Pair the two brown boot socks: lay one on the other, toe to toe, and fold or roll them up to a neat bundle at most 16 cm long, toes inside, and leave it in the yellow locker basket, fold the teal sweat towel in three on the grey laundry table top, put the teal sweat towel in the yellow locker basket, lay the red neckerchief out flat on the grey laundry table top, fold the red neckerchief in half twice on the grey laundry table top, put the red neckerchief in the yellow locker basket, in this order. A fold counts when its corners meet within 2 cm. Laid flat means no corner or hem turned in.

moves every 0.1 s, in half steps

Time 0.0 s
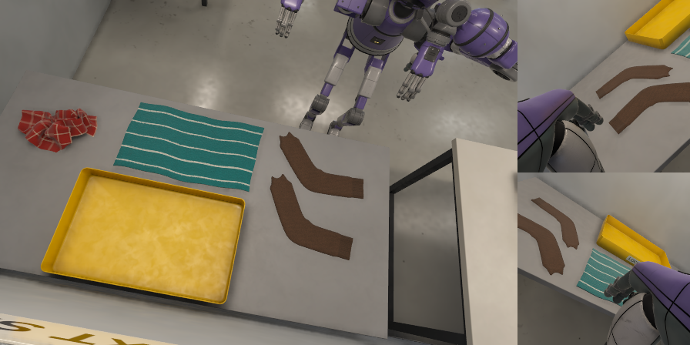C569 R548697465500600500466500406096t515488623i521606624m504606625r487607622e565665560 L641692407500600500534500594096t515512623i521394624m504394625r487393622e719668413

hold
B503498500
B511493499
B522487497
B534480496
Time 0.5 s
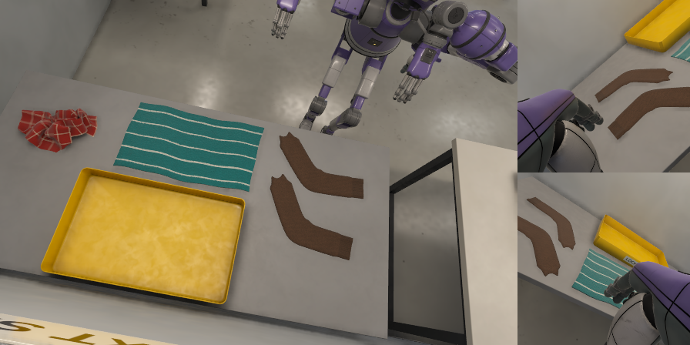C569 R543697462500600500466500406096t515488623i521606624m504606625r487607622e561665558 L635692403500600500534500594096t515512623i521394624m504394625r487393622e715668410

B543474495
B550470495
B552468494
B555466494
B554467494
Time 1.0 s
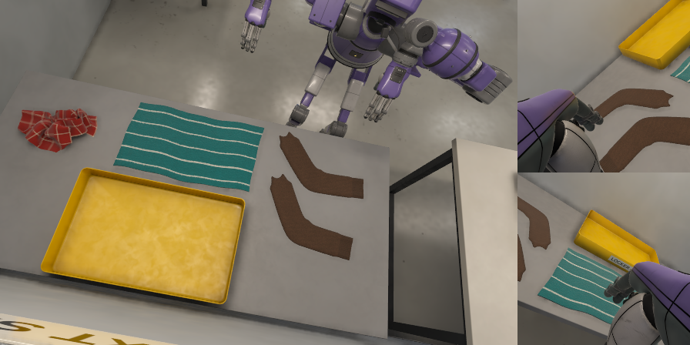C569 R516697444500600500464500407096t515488623i521606624m504606625r487607622e538665541 L607692383500600500536500593096t515512623i521394624m504394625r487393622e689668390

B551469494
B544474495
B537478496
B526484497
B515490498
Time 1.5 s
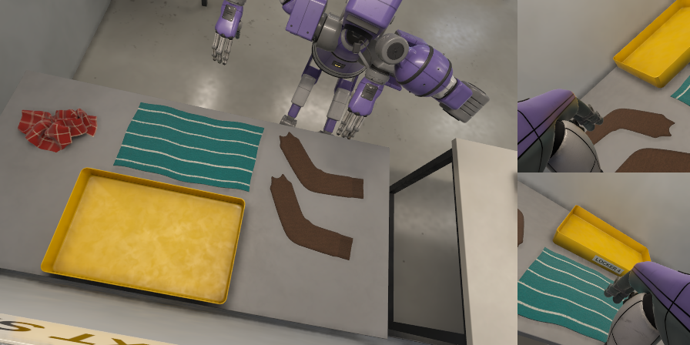C569 R496698431500600500462500407096t515488623i521606624m504606625r487607622e518665526 L587693369500600500537500593096t515512623i521394624m504394625r487393622e667668373

hold
hold
hold
hold
hold
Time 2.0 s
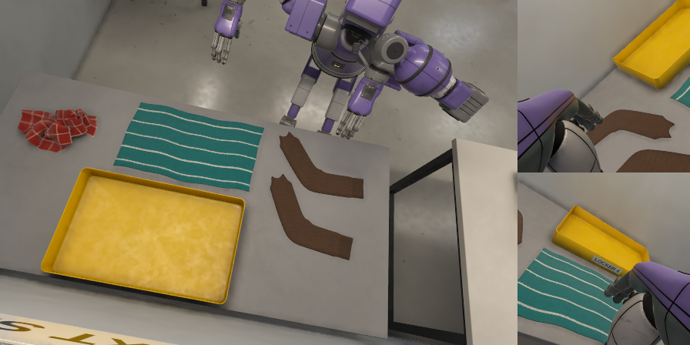C569 R496697431500600500462500407096t515488623i521606624m504606625r487607622e517665526 L587692369500600500538500593096t515512623i521394624m504394625r487393622e665668372

hold
hold
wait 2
R496502497499500498500
R491504496496500497500e486514498
R485506492494498496500e476526497
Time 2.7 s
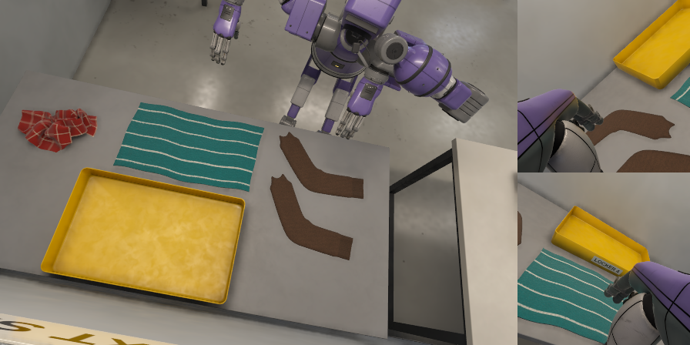C569 R495698431501600499462499407096t515488623i521606624m504606625r487607622e515667526 L587692369500600500538500593096t515512623i521394624m504394625r487393622e665668372

R480510488492498493500e468534494
R478514482491498491500e463540489
R475518477490498489500e456548484
R474522471490496489500e452554477
R471528461489494488500e448560468
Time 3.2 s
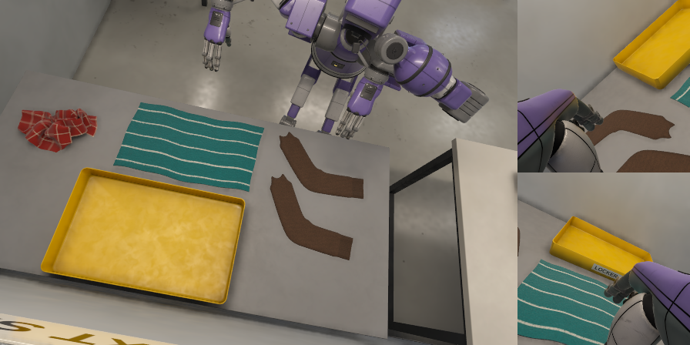C569 R489702425510599491464495407096t515488623i521606624m504606625r487607622e505678522 L587692369500600500538500593096t515512623i521394624m504394625r487393622e665668372

R476534452489492488500e446566460
R480538443491492487500e445570449
R485542431491492487500e446574438
R493544420494490488500e450568422
R506544410495486489500e453566412
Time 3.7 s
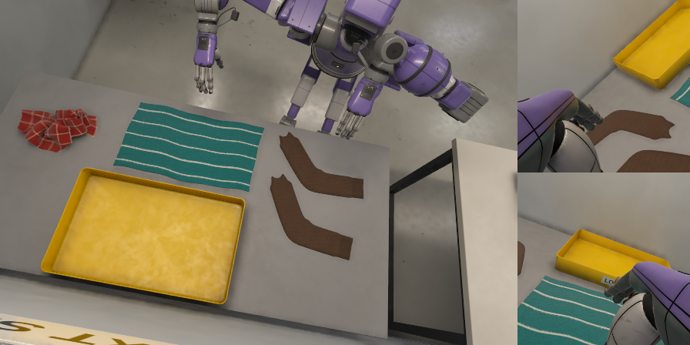C569 R485712408523596484471491405096t515488623i521606624m504606625r487607622e491697507 L586692369500600500538500593096t515512623i521394624m504394625r487393622e665668372

R519546401495484491500e460566404
R532544394497484495500e471556398
R545540390500482496500e481544387
R558534385502480499500e490538379
R570530386502480504500e501530378
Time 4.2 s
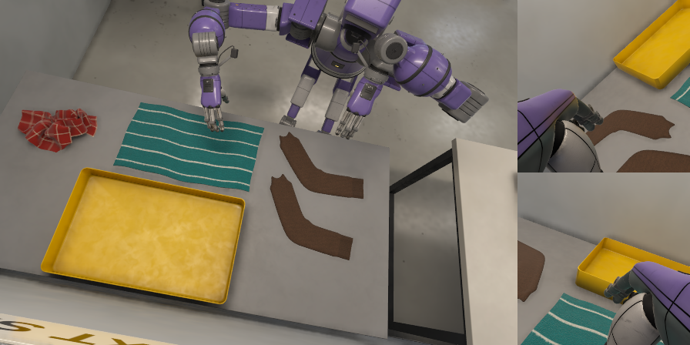C569 R493722383531594487485492401096t515488623i521606624m504606625r487607622e484711477 L586692369500600500538500593096t515512623i521394624m504394625r487393622e665668372

R584524390501478506500e511516380
R592518398501478511500e521506382
R595512405502480513500e529502389
R601508411501480515500e536492390
R600504423502480517500e541486403
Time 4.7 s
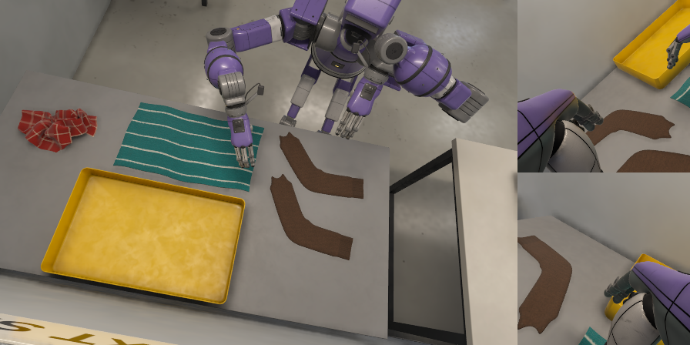C569 R519728353524597496508494400096t515488623i521606624m504606625r487607622e490712446 L586692369500600500538500593096t515512623i521394624m504394625r487393622e665668372

R596502433500482518500e545486412
R592500442500484518500e546482423
R579498453497486517500e544480433
R574496460497488517500e542480445
R563496470498490514500
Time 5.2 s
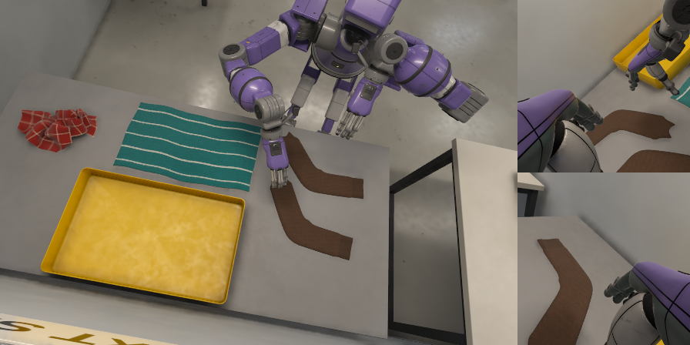C569 R542728339508600499523497403096t515488623i521606624m504606625r487607622e502707425 L586692369500600500538500593096t515512623i521394624m504394625r487393622e665668372

R552496478497492513500
R539498485498494510500
R526498489499496507500
R512500494
hold
